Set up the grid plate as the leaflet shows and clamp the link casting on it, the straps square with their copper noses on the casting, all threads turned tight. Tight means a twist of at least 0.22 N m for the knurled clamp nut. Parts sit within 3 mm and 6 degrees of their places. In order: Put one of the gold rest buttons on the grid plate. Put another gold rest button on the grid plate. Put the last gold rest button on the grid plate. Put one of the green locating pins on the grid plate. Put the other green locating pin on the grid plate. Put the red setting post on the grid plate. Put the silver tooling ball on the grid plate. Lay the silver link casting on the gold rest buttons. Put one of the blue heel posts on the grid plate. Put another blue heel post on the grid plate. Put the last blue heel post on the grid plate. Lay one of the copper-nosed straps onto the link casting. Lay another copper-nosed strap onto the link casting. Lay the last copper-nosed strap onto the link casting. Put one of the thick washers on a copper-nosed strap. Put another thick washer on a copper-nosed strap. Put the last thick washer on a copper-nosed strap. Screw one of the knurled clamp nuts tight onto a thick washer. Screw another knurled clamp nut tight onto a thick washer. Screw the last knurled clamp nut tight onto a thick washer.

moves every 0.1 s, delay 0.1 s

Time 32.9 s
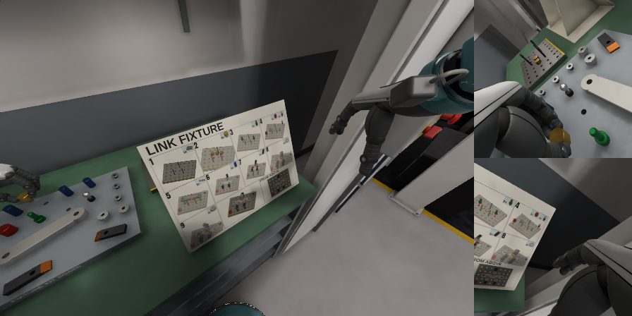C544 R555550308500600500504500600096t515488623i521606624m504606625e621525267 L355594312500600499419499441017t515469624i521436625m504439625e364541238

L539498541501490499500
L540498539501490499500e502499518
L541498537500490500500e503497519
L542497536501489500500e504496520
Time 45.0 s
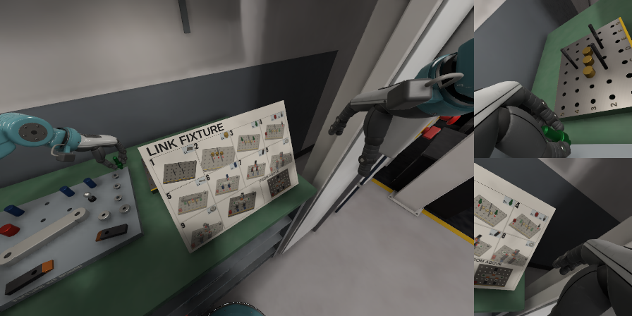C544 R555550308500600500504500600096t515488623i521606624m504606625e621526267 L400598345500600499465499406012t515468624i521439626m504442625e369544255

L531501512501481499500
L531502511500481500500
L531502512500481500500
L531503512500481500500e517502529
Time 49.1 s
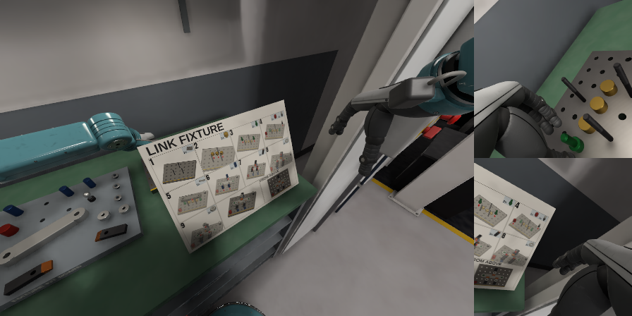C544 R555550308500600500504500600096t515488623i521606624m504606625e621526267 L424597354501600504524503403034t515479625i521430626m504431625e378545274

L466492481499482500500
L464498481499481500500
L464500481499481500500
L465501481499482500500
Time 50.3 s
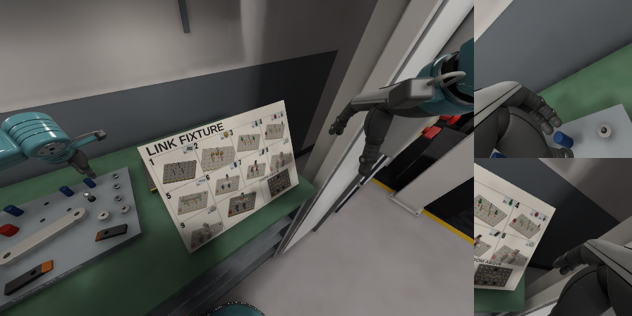C544 R555550308500600500504500600096t515488623i521606624m504606625e621526267 L382595331499600502585502447031t515476625i521430626m504431625e368543252

L464501481500481500500
L465501481499482500500
L465501481499482500500
L464501480500481500500
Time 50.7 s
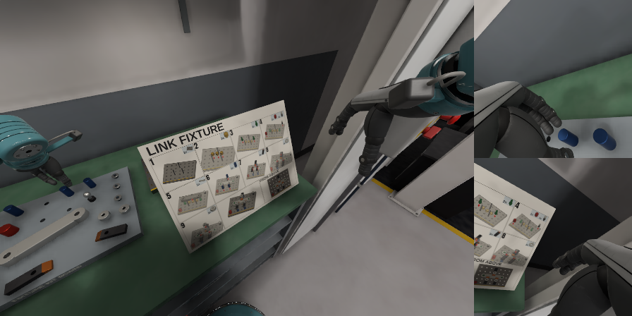C544 R555550308500600500504500600096t515488623i521606624m504606625e621526267 L364595322499600501597501475031t515476625i521430626m504431625e366543245

L464501480500481500500
L465501480500481500500
L465502481500481500500
L465501481499482500500
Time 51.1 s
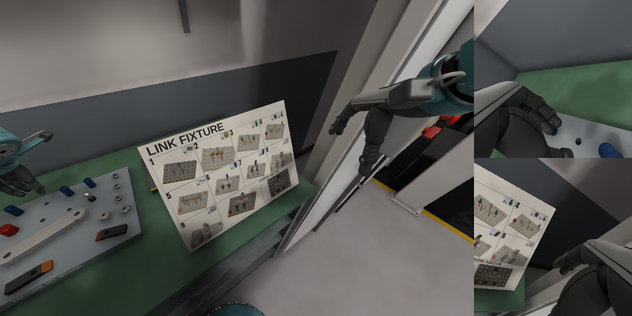C544 R555550308500600500504500600096t515488623i521606624m504606625e621526267 L349596313500600501600500503031t515476625i521430626m504431625e365542241

L464501481499482500500
L464501481500481500500
L465502481500481500500
L466502481500482500500
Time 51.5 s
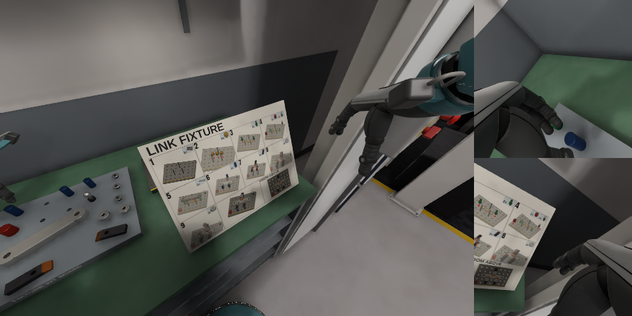C544 R555550308500600500504500600096t515488623i521606624m504606625e621526267 L336596306500600500596500527031t515476625i521430626m504431625e365542240

L470504483500485501500
L479507488500489501500
L488507494500494500500
L496504498
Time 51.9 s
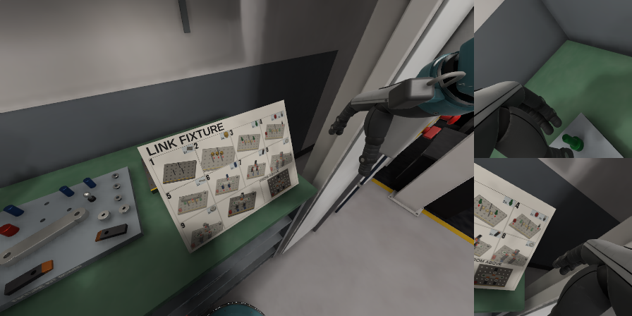C544 R555550308500600500504500600096t515488623i521606624m504606625e621526267 L324598300500600500588500548031t515476625i521430626m504431625e365542241

hold
L500500500500500501500
hold
L500500500
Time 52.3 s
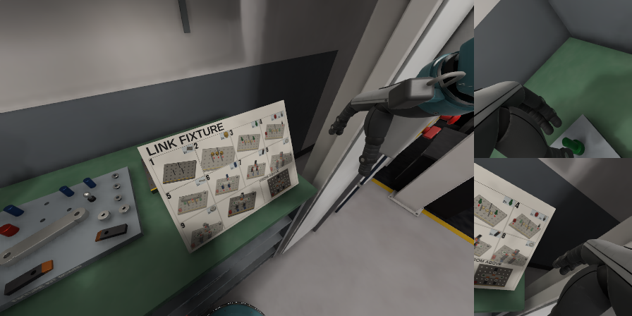C544 R555550308500600500504500600096t515488623i521606624m504606625e621526267 L322599299500600500587500549031t515476625i521430626m504431625e365542241

L500506500t500498500i500502499m500501500
L500518499
L500526500
L500526500
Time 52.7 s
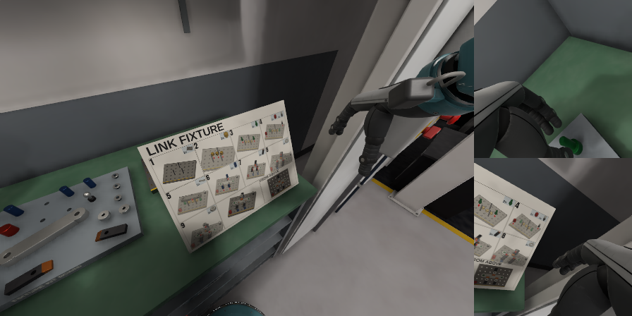C544 R555550308500600500504500600096t515488623i521606624m504606625e621526267 L322602299500600500587500549029t515475625i521432625m504431625e365543242

L500519500
L500509500
L500502500500500500500
hold
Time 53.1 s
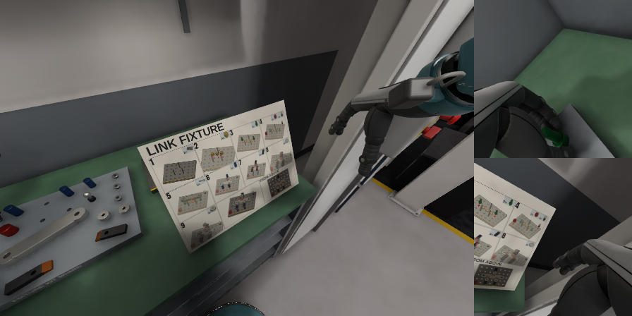C544 R555550308500600500504500600096t515488623i521606624m504606625e621526267 L322610299500600500587500549028t515475625i521432625m504431625e365544243

hold
Lt500495500i500504500m500505500
hold
Lt500495500m500505500
Lt500495500i500504500m500505500
Lt500495500m500505500
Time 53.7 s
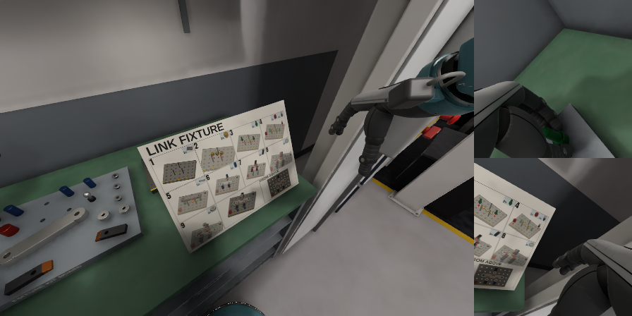C544 R555550308500600500504500600096t515488623i521606624m504606625e621526267 L322610299500600500587500549019t515470625i521436625m504437625e365544243

Lt500495500i500504501m500505500
Lt500500499i500499500m500505500
Lt500496499i500501500m500501500
L500501500t500492498i500503499m500501499
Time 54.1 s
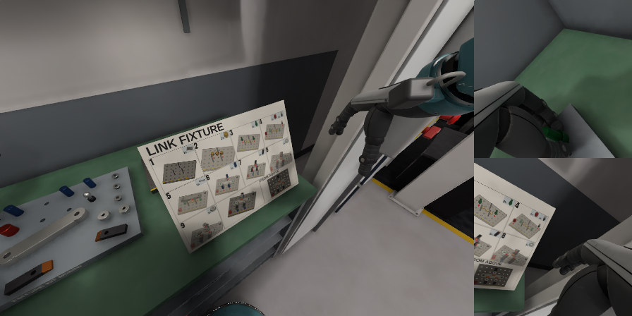C544 R555550308500600500504500600096t515488623i521606624m504606625e621526267 L322610299500600500587500549015t515469625i521438626m504441626e365544243

Lt501487497i500506498m500502498
L500497500t500490497i500504498
L500491500
L499480500i499505499
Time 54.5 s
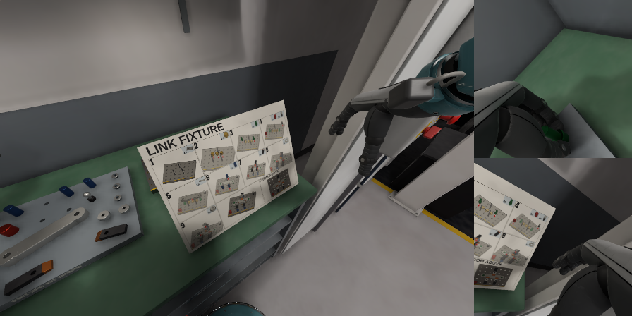C544 R555550308500600500504500600096t515488623i521606624m504606625e621526267 L323610299500600500587500549013t515467625i522438625m504441625e365544243

L500468500
L509464505500504500500
L524470514499510500500i500506498
L538480522499515500500t501491498i500507498
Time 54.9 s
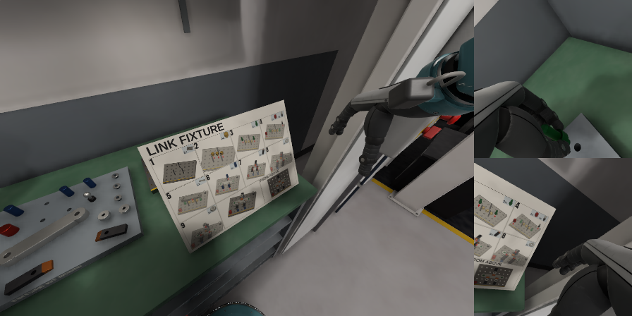C544 R555550308500600500504500600096t515488623i521606624m504606625e621526267 L324599300500600500588500548013t515467624i521438626m504440625e365542241

L545489526500518500500t501490497m500504498
L547495527500519500500
L547498527500519499500
L547499527500519499500
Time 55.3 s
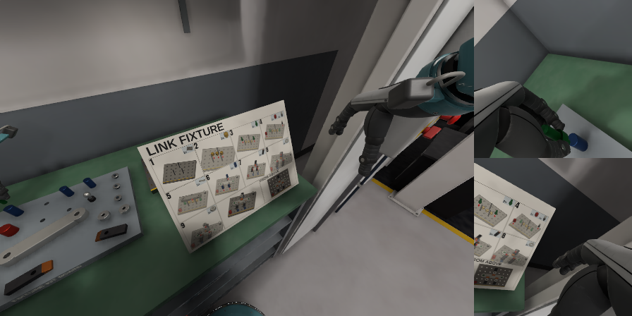C544 R555550308500600500504500600096t515488623i521606624m504606625e621526267 L341593310499600500597501524012t515467624i521438626m504441625e365542243

L547499528500519499500
L547499528500519500500
L547499527500519500500e506503521
L547499527500519499500e507502522
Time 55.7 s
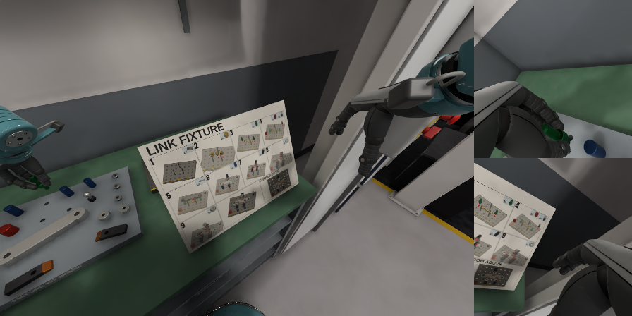C544 R555550308500600500504500600096t515488623i521606624m504606625e621526267 L361592321499600500600501497012t516467624i521438626m504441625e367544250

L546498527500519499500e509500525
L547499527500519500500e510503525
L547498527500520500500e512504526
L547499527500520499500e514504527
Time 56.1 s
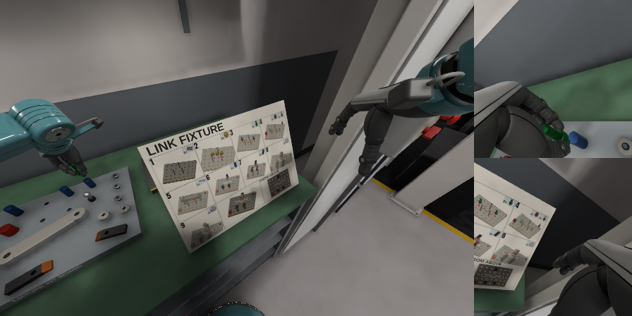C544 R555550308500600500504500600096t515488623i521606624m504606625e621526267 L381592333499600500595500469012t516467624i521438626m504441625e371545260

L546498527500519499500e515503527
L547499527500519500500e516503526
L547499527500519500500e519503527
L547498527501519500500e520502526
